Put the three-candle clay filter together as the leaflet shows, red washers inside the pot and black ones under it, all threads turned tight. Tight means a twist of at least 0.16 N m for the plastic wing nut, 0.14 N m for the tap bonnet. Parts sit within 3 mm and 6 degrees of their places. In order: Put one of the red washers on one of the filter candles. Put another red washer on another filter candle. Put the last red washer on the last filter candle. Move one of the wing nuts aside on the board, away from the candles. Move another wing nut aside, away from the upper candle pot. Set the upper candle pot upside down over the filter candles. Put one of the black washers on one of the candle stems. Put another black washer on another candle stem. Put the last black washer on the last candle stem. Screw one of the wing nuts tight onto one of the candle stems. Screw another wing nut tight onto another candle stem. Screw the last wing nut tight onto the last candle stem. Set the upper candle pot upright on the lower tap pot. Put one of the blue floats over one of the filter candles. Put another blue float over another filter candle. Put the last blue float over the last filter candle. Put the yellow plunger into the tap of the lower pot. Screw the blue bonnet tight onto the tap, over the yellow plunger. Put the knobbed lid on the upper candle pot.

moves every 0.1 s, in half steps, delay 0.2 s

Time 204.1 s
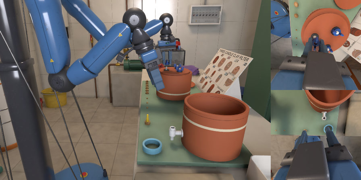C520 R520552406535594501512496401062e436545409 L546554512507600500599493508025e467523513

L500500500493398500500
L498500499493398500500
L497500501496404499500
L500500500497442501500
L500498500498480499500
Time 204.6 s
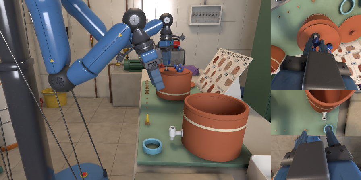C520 R520552406535594501512496401062e436545409 L546553512507600500548497588025e467523513

L500498500500496500500
hold
hold
L497504501499500502500
L497510501498500506500
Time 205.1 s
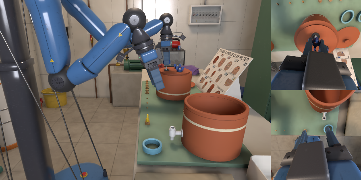C520 R520552406535594501512496401062e436545409 L546553511507600500532497595025e467523513

L497516501499500509500
L497518501499500509500
L497516501
L500510500
L497508501
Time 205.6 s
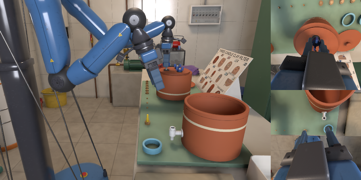C520 R520552406535594501512496401062e436545409 L545557512500600499532500595025e468522513

hold
hold
hold
L498506499
L498512499502508501500
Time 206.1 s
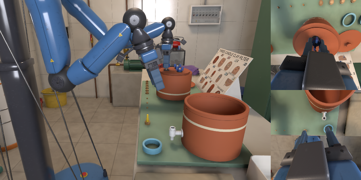C520 R520552406535594501512496401062e436545409 L545558512501600499532500595025e468522513

L498510499502546501500
L498508499499586502500
L497508501499604502500
L497506501500608500500
L497506501500610500500
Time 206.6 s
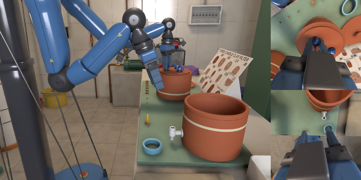C520 R520552406535594501512496401062e436545409 L546559512500600500569500572025e468522513

L498506499502610501500
L498506499502608501500
L498506499499608502500
L500506500499608502500
L500506500500608500500
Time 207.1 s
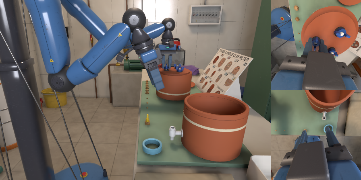C520 R520552406535594501512496401062e436545409 L545559512501600500597500477025e468522513

L500506500500608500500
L500506500502608501500
L500506500500610500500
L500506500500610500500
L500506500500608500500
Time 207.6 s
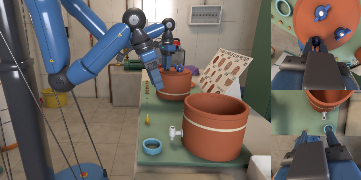C520 R520552406535594501512496401062e436545409 L545559512500600500531500405025e468522513

L500506500500608500500
L500506500500608500500
L498506499500608500500
L498506499500608500500
L498504499502610501500
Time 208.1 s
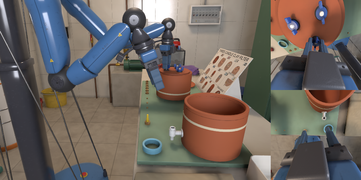C520 R520552406535594501512496401062e436545409 L545559512500600500435500424025e468522513

L498504499502608501500
L498504499500608500500
L498504499500608500500
L498504499500608500500
L498504499499610502500
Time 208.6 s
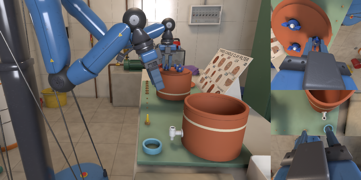C520 R520552406535594501512496401062e436545409 L545560512501600500401501517025e468522513

L498504499499608502500
L498504499500608500500
L498504499500602500523
L498502499500564500500
L498500499
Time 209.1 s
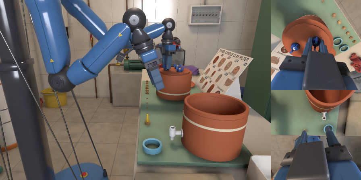C520 R520552406535594501512496401062e436545409 L546560512500600500464500593025e468522513

hold
hold
hold
hold
hold
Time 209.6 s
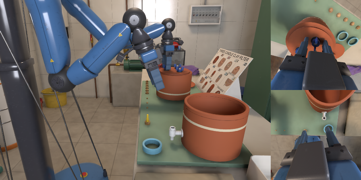C520 R520552406535594501512496401062e436545409 L545560512500600500481500598048e468522513

hold
L500500500500454500500
L500500500500408500500
L498498499500396500500
L498498499500394500500
L499500502500392500500
L499500502500392500500
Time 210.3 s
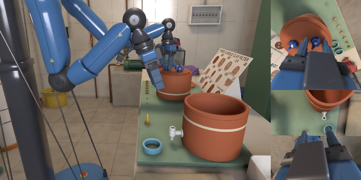C520 R520552406535594501512496401062e436545409 L545560512500600500433500574048e468522513

L500500500500392500500
L500500500500392500500
L500500500500392500500
L500500500500394500500
L500498500500394500500
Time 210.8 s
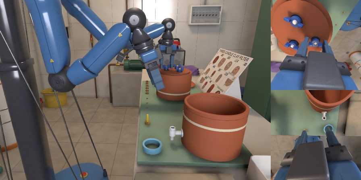C520 R520552406535594501512496401062e436545409 L545560512500600500402501479048e468522513

L500498500500392500500
L500500500500392500500
L498500499500394500500
L498500499500394500500
L500500500500392500500
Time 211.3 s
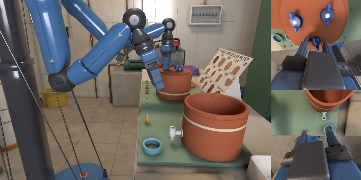C520 R520552406535594501512496401062e436545409 L545560512500600501468501405048e468522513

L500498500498392499500
L499498502498394499500
L499500502500392500500
L500500500500392500500
L500500500500394500500
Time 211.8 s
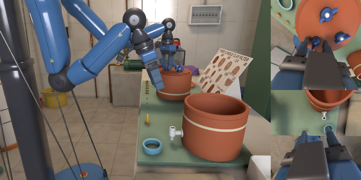C520 R520552406535594501512496401062e436545409 L545560512500600500564500424048e468522513

L498500499500392500500
L498498499500392500500
L500498500500392500500
L500500500500392500500
L500500500500394500500
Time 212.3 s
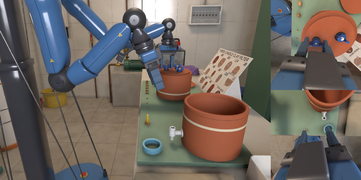C520 R520552406535594501512496401062e436545409 L545560512500600500599500517048e468522513

L500500500500394500500
L500500500500400500500
L500500500500438500500
L500500500500480500500
hold
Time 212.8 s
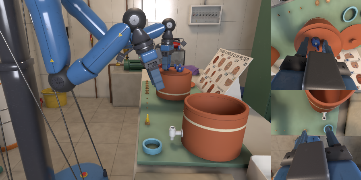C520 R520552406535594501512496401062e436545409 L545560512500600500538500592048e468522513

L500498500500500500472
hold
hold
hold
hold
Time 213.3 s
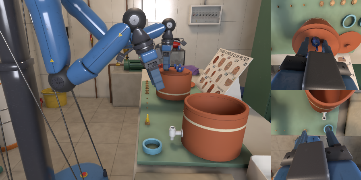C520 R520552406535594501512496401062e436545409 L545560512500600500529501596038e468522513

hold
L498500499500508500500
L498500499500546500493
L498500499500586500504
L498500499500604500500
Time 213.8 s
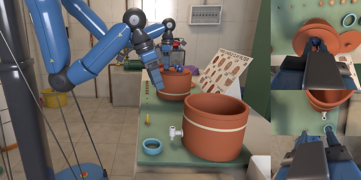C520 R520552406535594501512496401062e436545409 L545560512500600500537500593025e468522513

L498500499500608500500
L498500499500608500500
L498500499498608499500
L498500499498608499500
L498500499500608500500
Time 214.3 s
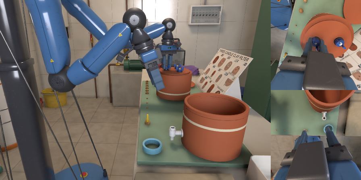C520 R520552406535594501512496401062e436545409 L545560512500600500598500520025e468522513

L500500500500606500500
L500500500500606500500
L500500500500608500500
L498500499500608500500
L498500499500608500500
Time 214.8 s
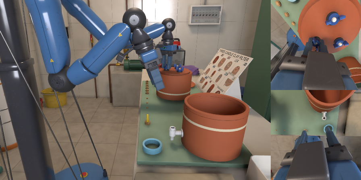C520 R520552406535594501512496401062e436545409 L545560512500600500567500426025e468522513

L498500499499608502500
L498500499499608502500
L500500500500606500500
L500500500500606500500
L498500499500608500500
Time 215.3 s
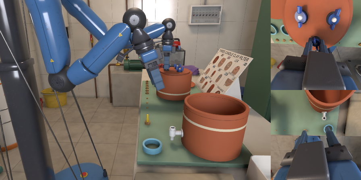C520 R520552406535594501512496401062e436545409 L545560512500600500471500404025e468522513

L498500499500608500500
L498500499500608500500
L498500499499608502500
L498500499499608502500
L498500499500606500500
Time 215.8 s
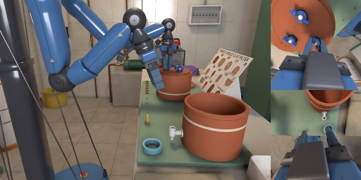C520 R520552406535594501512496401062e436545409 L545560512501600501403501477025e468522513

L498500499500606500500
L498500499499608502500
L498500499499608502500
L498500499500608500500
L498500499500600500523
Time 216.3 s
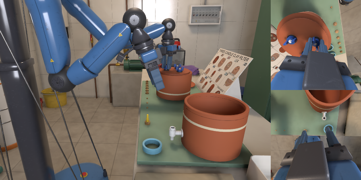C520 R520552406535594501512496401062e436545409 L545560512500600500430500572025e468522513

L498500499500560500500
L498500499500520500500
hold
hold
hold
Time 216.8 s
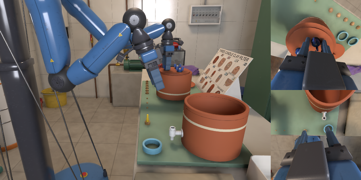C520 R520552406535594501512496401062e436545409 L545560511500600500482500598047e468522513

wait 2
L499498502500454500500
L499498502500408500500
L500500500500394500500
L500500500500394500500
L500500500500394500500
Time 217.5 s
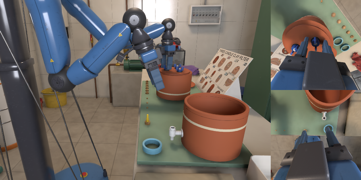C520 R520552406535594501512496401062e436545409 L545560512500600500449500586048e468522513

L500500500500394500500
L500498500500394500500
L500498500500394500500
L500500500500392500500
L500500500500392500500
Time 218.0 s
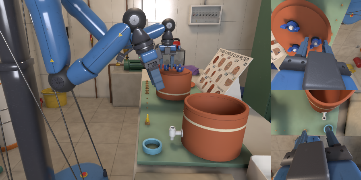C520 R520552406535594501512496401062e436545409 L545560512500600500400500501048e468522513

L500500500500394500500
L500500500500394500500
L498498499500392500500
L498498499500392500500
L500500500500394500500
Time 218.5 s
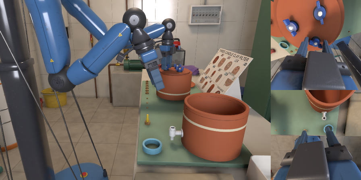C520 R520552406535594501512496401062e436545409 L545560512500600500448500415048e468522513

L499500502500394500500
L499500502500394500500
L500500500500392500500
L500500500500394500500
L500498500500402500500
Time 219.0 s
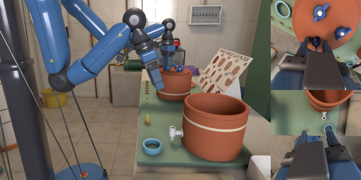C520 R520552406535594501512496401062e436545409 L545560512500600500546500411048e468522513

L498500499500438500500
hold
hold
L500498500500500500472
hold
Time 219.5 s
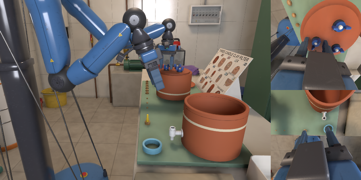C520 R520552406535594501512496401062e436545409 L545560512499600500592501461048e468522513

hold
hold
hold
hold
hold
hold
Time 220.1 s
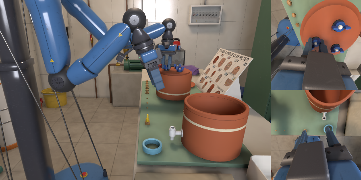C520 R520552406535594501512496401062e436545409 L545560512500600500592500461025e468522513

L500500500500508500493
L500500500500546500504
L500500500500586500500
L500500500500604500500
L500500500498606499500
L500500500498606499500
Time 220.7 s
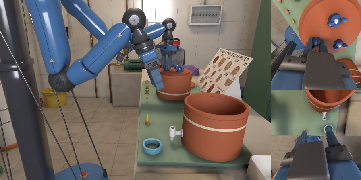C520 R520552406535594501512496401062e436545409 L545560512499600500573501432025e468522513

L500500500500608500500
L500500500500608500500
L500500500500608500500
L500500500500606500500
L498500499500606500500
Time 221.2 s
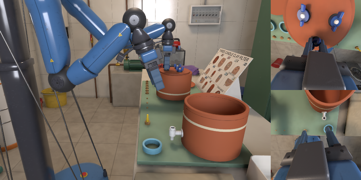C520 R520552406535594501512496401062e436545409 L545560512500600500479500402025e468522513

L498500499500608500500
L498500499500608500500
L498500499499606502500
L498500499499606502500
L498500499500608500500
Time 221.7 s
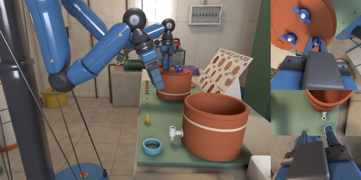C520 R520552406535594501512496401062e436545409 L545560512501600500405501467025e468522513

L498500499500608500500
L498500499500608500500
L498500499500606500500
L498500499500606500500
L498500499500600500523
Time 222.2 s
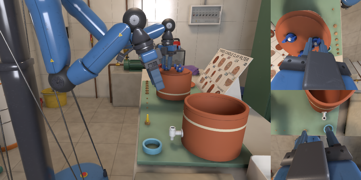C520 R520552406535594501512496401062e436545409 L546560512501600500424500564025e468522513

L497500501500562500500
hold
hold
L498498499500500500500
L500498500
